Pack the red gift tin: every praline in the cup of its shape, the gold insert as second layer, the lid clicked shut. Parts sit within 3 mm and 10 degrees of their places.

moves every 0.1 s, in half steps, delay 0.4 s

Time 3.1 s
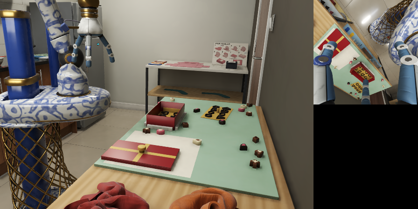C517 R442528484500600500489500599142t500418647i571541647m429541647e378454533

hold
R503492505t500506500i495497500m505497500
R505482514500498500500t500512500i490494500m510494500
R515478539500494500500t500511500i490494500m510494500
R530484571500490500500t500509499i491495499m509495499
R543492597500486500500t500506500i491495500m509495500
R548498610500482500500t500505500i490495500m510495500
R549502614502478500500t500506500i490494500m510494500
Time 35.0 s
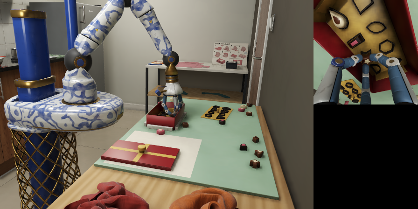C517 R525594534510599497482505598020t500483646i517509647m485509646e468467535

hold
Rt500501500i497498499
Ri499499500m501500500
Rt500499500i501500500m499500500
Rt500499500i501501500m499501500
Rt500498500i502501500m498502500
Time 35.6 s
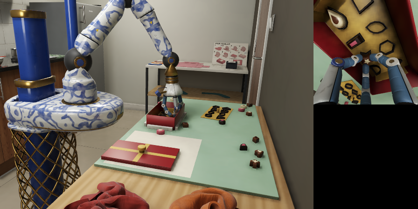C517 R525595534510599497482505598020t500482646i517509647m485509646e469467535

hold
hold
Rt500499500m498501500
R500496500t500499500
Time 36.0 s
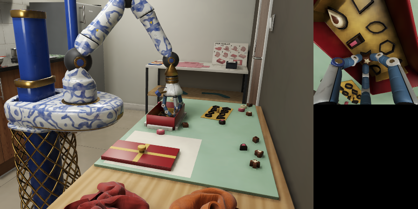C517 R525595534510599497482505598022t500481646i518510647m484509646e469467535

R500480500t500499500m499500500
R500462498t500499500
R502440499
R511426498502502500500
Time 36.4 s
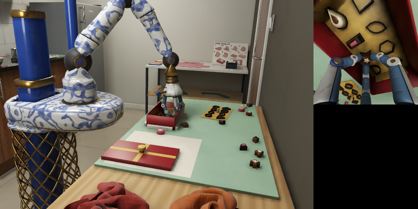C517 R525595534510599497482505598026t500480646i519510647m482511646e469467535

R541432491504510501500e487490493
R576450481505518503500e523514497
R604472475509524506500e559538495
R618486472511530505500
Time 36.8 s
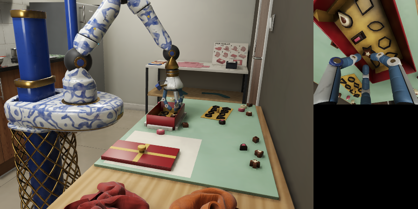C517 R525587534511599497482505598027t500479646i519510647m481511646e464464534

R622500471511534505500
R622510471511536507500
R620522471511534507500
R613534473511534505500
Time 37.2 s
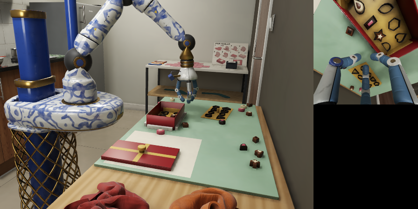C517 R542575530507600501497499600027t500479646i519510647m481511646e468466532

R587550480511532505500
R557558485509526504500
R529550492506516501500
R511536498502508500500
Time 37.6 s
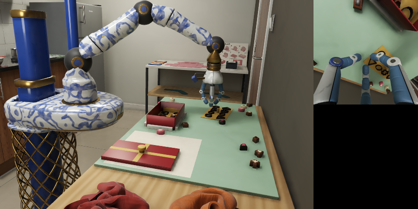C517 R567577524502600507522492597027t500479646i519510647m481511646e488484528

R502518500
hold
R500500500
R500500500
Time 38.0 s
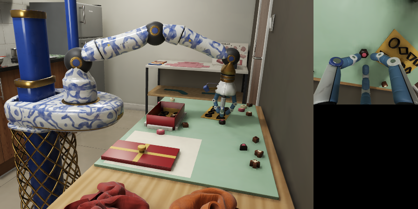C517 R578588522500599512537489592027t500479646i519510647m481511646e499504522

Rt500497500i502502499m497501500
R500500498t500495500i503503499m496502500
R500502498t500496500i503502500
R500506498
R500510498
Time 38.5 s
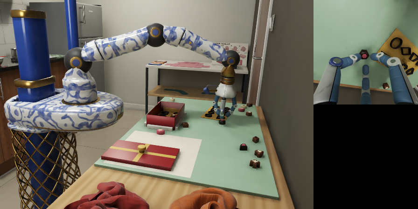C517 R578589522500599512538489592027t500479646i519510647m481511646e500506522

R500518498
R500526500
R498524500
R498518500500502498500
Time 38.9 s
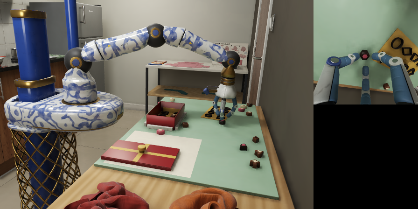C517 R578590521500599512538489592035t500474646i522513647m478513646e500506522

R500510500
R500502500500500500500
hold
hold
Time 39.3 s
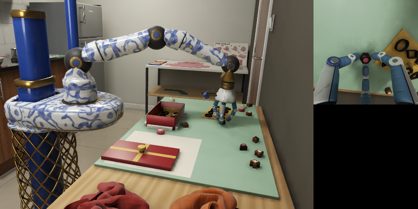C517 R578595521500599512538489592035t500474646i522513647m478513646e501509522

R500500500t500505500i495498500m504498500
hold
Rt500505500i495497500m504498500
Rt500505500i495497500m504498500
Rt500505500i495497500m504498500
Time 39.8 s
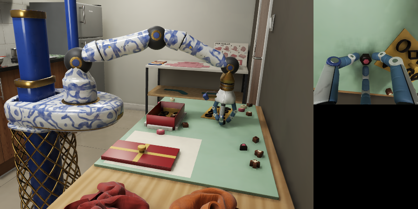C517 R578596521501599512538488592035t500474646i522513647m478513646e501509522

Rt500501500i499499500m504498500
Rt500502499i496497498m503498499
Rt500503498m503498498
R500494500
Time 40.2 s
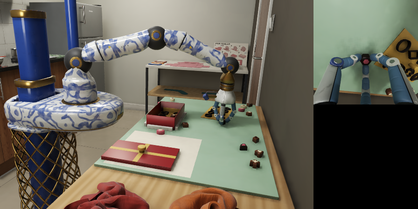C517 R578596521501599512538488592024t500480647i517510647m482510647e501509522

R500482500i496498498
R494460501500496500500
R485438503502490500500t500502499e482456508
R461432509504478501500
R427440520506460501500
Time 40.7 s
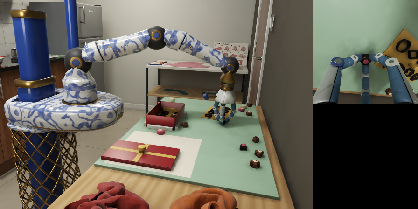C517 R578596521501599512538488592022t500481646i516509647m483510647e501509522

R401454526508448502500
R388468529507438504500
R383482532507434506500
R382490531506432508500
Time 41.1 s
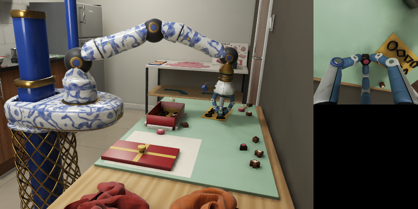C517 R574585522500599514531487594022t500481646i516510647m483510647e497499523

R382496531506432508500e451450507
R382500531506434510500
R386508530504436509500
R390516529504440509500
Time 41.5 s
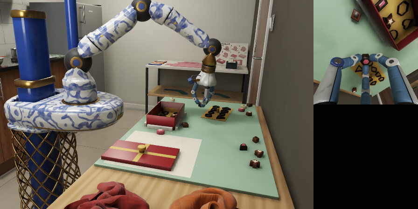C517 R555578527494598517495483598022t500481646i516510647m483510646e484479523

R410528526502452509500
R439544516501470506500
R465552508501484504500
R485550503
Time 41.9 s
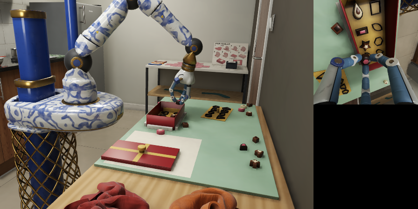C517 R527578534480597514446478581022t500481646i516510647m482510646e474469524

R496540501
R500526500e514514510
R500514500
hold
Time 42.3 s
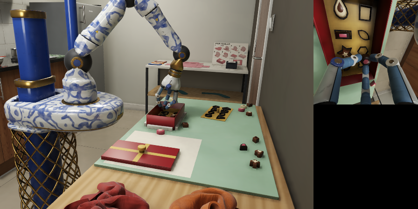C517 R513585538474596509429475566022t500481646i516510647m482510646e473468525

hold
hold
R500500502496500501500
R501500502491500502500
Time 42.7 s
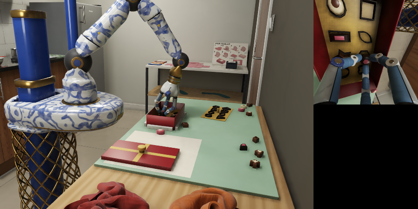C517 R512593538473596509428474565022t500481646i516510647m482510646e476471527

R501498502487502503500
R501498502485502505500
R501498502486500505500
R501500502491500504500
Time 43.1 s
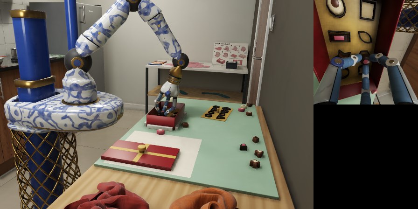C517 R512593538472596507429475565022t500481646i516510647m482510646e476471527

R502498500494500501500
R500498500498500500500
hold
hold
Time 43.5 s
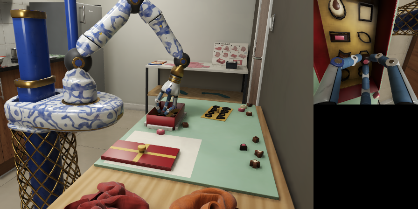C517 R512593539469595498430479568022t500481646i516510647m482510646e477473532

R498502500
R498502500500498500500
R500504500
R500506502
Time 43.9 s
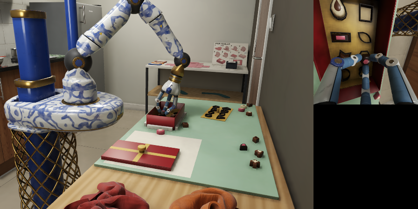C517 R512592539469595496430480568022t500481646i516510647m482510646e477473533

R500508500
R500508500i497497498
hold
hold
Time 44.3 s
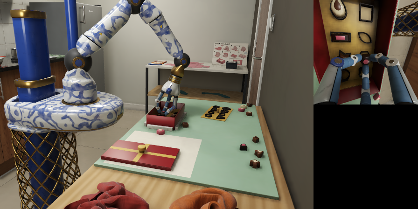C517 R512593539470595496429480568022t500481646i516510647m482510646e477474533

hold
Rt500501499i498499499m502499499
Rt500501500i499500500m500500501
Rt500499500i501501500m499501500
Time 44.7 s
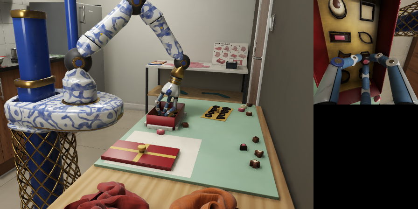C517 R512595539469595496429480568022t500481646i516509647m483510646e478474533

Rt500498500i502501500m498501500
hold
Ri502501500
R500492500t500499500i502501500
R500478500
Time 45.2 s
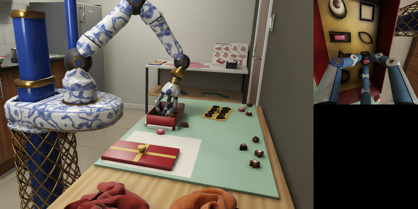C517 R512595539470595496429480568024t500480646i517510647m482510647e478474533

R500466500
R500458500
R502454499
R503454495498504500500
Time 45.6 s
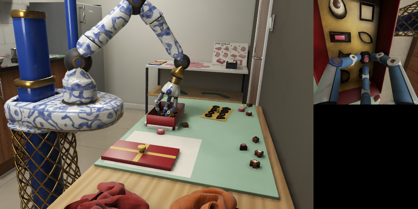C517 R512594539470595496429480568028t500478646i519511647m481511647e477474533

R511462486496512499500
R521474474492524498500
R528486468487538495500
R529492466481552491500
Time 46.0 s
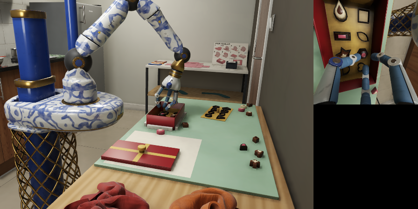C517 R512585539470595496429480568029t500478646i520511647m481511647e473470532

R529494464480562491500e503504513
R529498464480566489500
R529500464478568489500
R529500464478568489500
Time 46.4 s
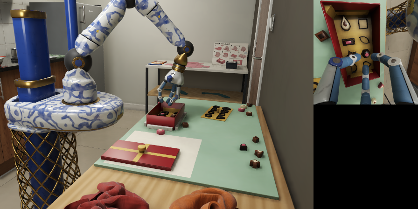C517 R516579534471596496442486580029t500478646i520511647m481511647e471468530

R529502464480568487500
R529504464483570486500
R529504464483570486500
R529506464482568488500e514518518
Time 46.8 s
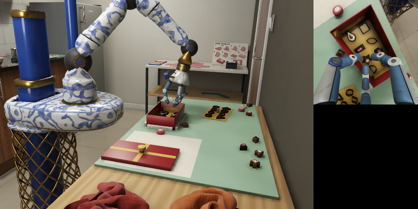C517 R523579526476597494486503599029t500478646i520511647m481511647e472469533

R529512466486564489500e517520516
R528518468489554487500
R523526473492540490500
R515534481495524495500
